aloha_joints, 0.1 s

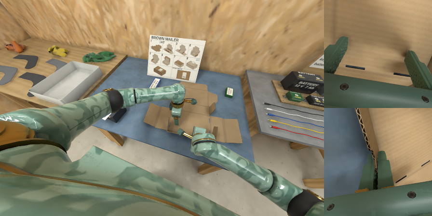R joints 41 25 -77 114 44 -105 15, 398 -48 41, 49 8 -87, 86 12 50, 3. L joints 60 19 -74 76 88 -92 -2, 497 67 26, 1 -15 -99, -99 -12 0, 89. Torso joints 352. Base. Camera 129 27 599, 55 22 -80, 37 -93 0
[1.045, 0.325, -1.297, 1.328, 1.533, -1.604, -0.037, 0.81, 0.707, 0.432, -1.352, 1.997, 0.761, -1.831, 0.257, 0.02, 0.352, 0.000, 0.000, 0.000]

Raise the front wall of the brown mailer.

[1.046, 0.332, -1.296, 1.338, 1.537, -1.609, -0.033, 0.81, 0.733, 0.380, -1.280, 1.944, 1.003, -1.945, 0.269, 0.00, 0.352, 0.000, 0.000, 0.000]
